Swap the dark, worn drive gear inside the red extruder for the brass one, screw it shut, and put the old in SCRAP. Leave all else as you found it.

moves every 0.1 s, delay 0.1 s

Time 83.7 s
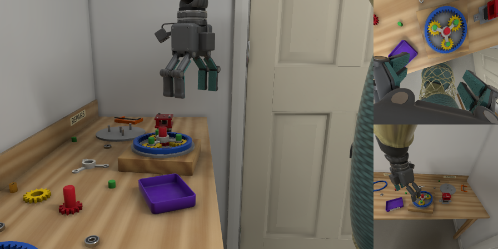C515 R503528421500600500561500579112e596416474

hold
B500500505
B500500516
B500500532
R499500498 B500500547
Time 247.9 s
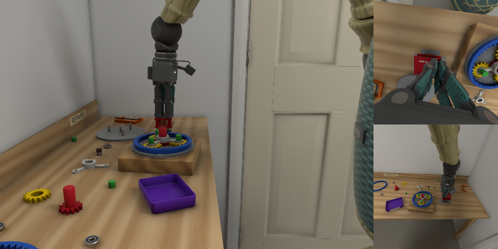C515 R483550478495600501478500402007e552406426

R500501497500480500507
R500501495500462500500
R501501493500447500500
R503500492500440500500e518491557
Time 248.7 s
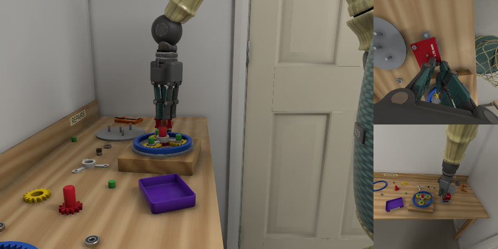C515 R485550474498600496588500453014e562401457

R508500499499440500500
R508500501499441500500
R508500503500441500500e512513551
R507500504500440500500e512516551
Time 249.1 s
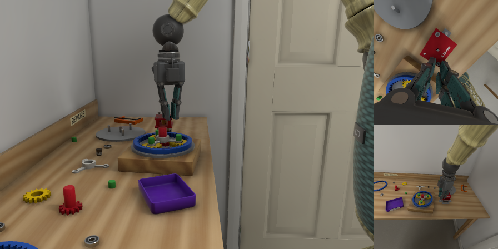C515 R488550474502600495592500540014e568403479

R506501505500440499500e511519549
R504501506500440499500e510521547
R502501507500440500500e509523546
R501501508500441500500e508524543
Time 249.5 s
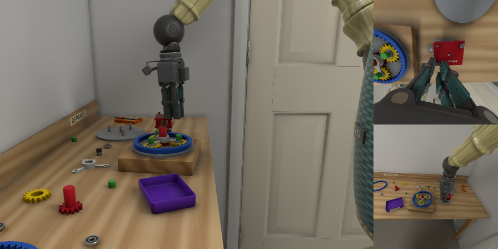C515 R490550476505600499526500597014e573411500

R500501508500440500500e507526540
R497500507500440500500e506527537
R496500506500445500500e505525532
R497500503500465500500e503516519
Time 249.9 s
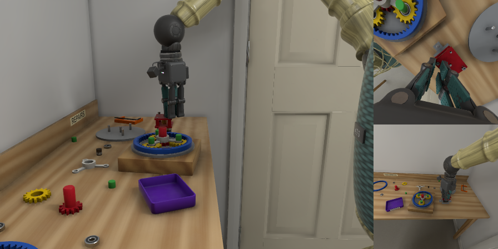C515 R490550479504600503441500581014e577422517

R500500500500487500500
hold
hold
hold
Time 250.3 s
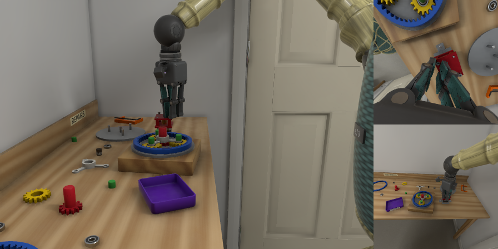C515 R489550480503600504426500567014e578426522

hold
R500500499500509500487
R501500497500520500500
R502500495500536500500e495484479
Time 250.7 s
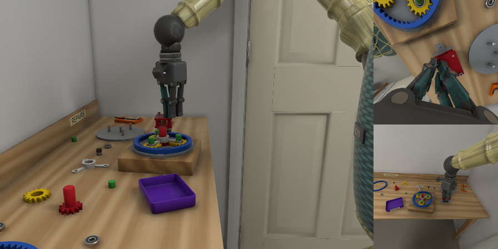C515 R490550480504600503432500573007e578425522

R503500493500551499500e493479471
R502500492500559499500e492475464
R500500491500561500500e491475459
R498500491501560500500e490477457
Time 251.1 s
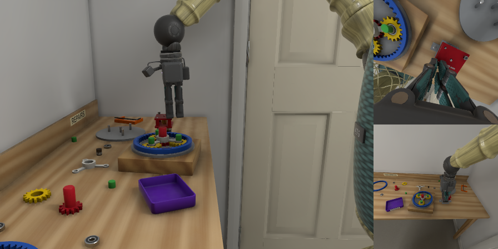C515 R491550477505600499501501600007e575417510

R496500492500560500500
R495500493500560500500
R493500494500560500500
R492500496500560500500e487486451
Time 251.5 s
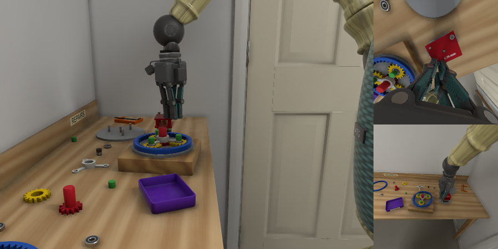C515 R489550474503600495585500552007e570405486

R492500497501560500500e487488452
R491501499501560500500e487491450
R492500501501560500500e486493448
R492500503501559500500
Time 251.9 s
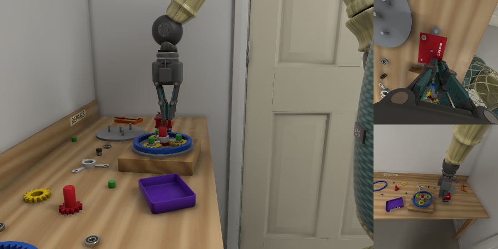C515 R486551473499600494597499476007e565402470

R493500504501559500500
R494500506501560501500
R496501507501560500500e484506446
R498501507501559500500e483509445
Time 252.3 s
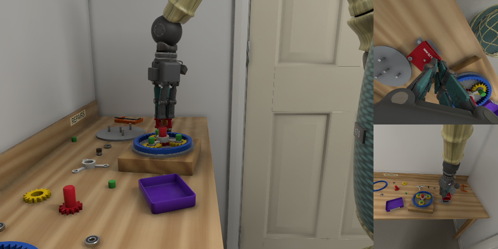C515 R483551475495600497542499409007e559401448

R499500507501555500500e483512446
R500500504502535500500e489509464
Re495505484
hold
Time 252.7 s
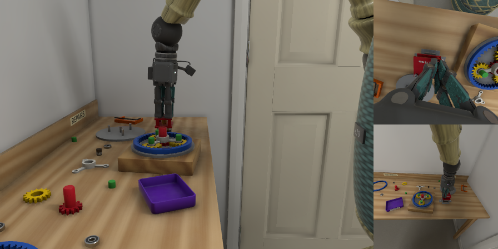C515 R483551478495600501479500402007e553405429

hold
R499500499500491500510
R499500497500480500507
R501501495500463500500
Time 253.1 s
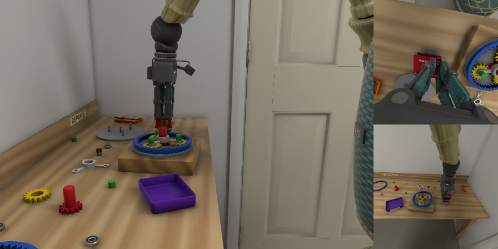C515 R483550477495600501487500401017e553405429

R502500493500448500500
R503500493499441500500e517491557
R504500493499439500500e518494559
R505500494500439500500e517498556
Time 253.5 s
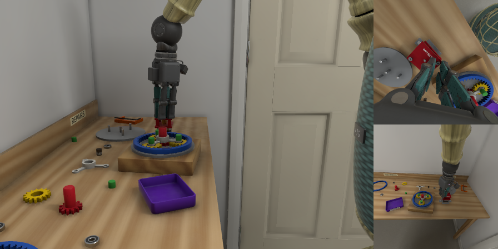C515 R483550475496600497559500419014e559402446

R507501495500440500500e515502553
R507501497500440500500e514505553
R508500499500441499500e513507552
R508500501500441499500
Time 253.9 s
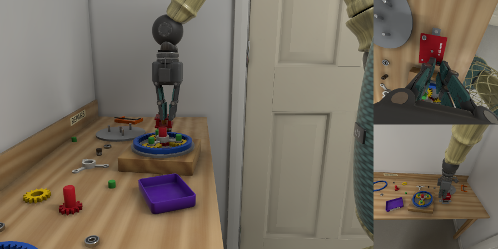C515 R486550473499600495600500497014e565402469

R508500502499440500500
R507501504499440500500
R506501506500441500500e511519549
R504501506500441500500e510522548
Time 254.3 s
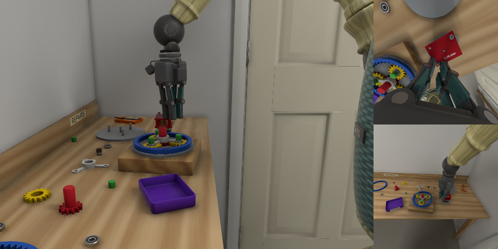C515 R490550475504600496565500576014e571407490

R502501507500440499500e509524545
R500501508500440499500e507526542
R499501507500440500500e507526540
R497501507500440500500e506526537
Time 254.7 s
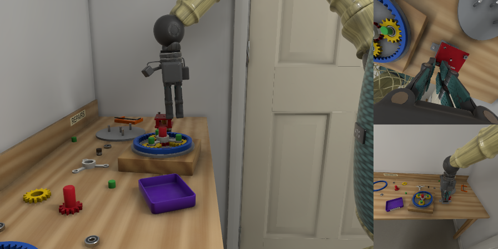C515 R490550478505600501481500598014e575417510

R497501506500444500500e505525532
R497501503500465500500e503516519
R499501500500488500500
hold
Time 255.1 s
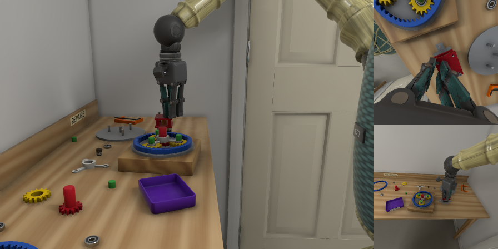C515 R489550480503600504426500567014e578426523

hold
R501500498500509500486
R502500497500520499500
R503500495500537499500e495485480
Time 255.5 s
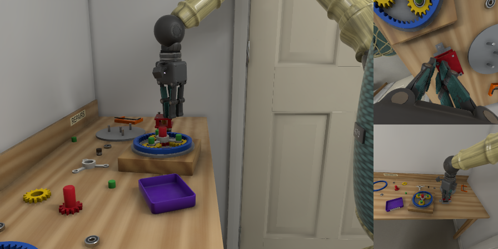C515 R490550479504600503435500576007e577424520

R503500493500552500500e495479472
R502500492500559500500e493475465
R500500491500560500500e492475460
R498500492500560500500e491476457
